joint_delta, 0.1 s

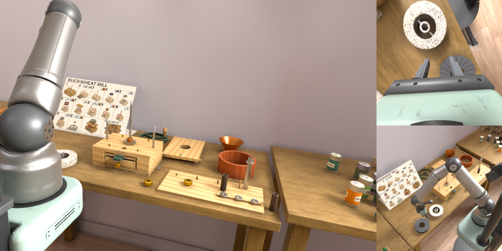R joints -11 41 37 109 -34 58 4, 391 265 74, -12 -23 -96, -89 45 0, 49. Torso joints 517. Base. Camera -475 -470 499, 94 16 -30, 20 -98 10

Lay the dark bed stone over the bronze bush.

R431566482402494582503500
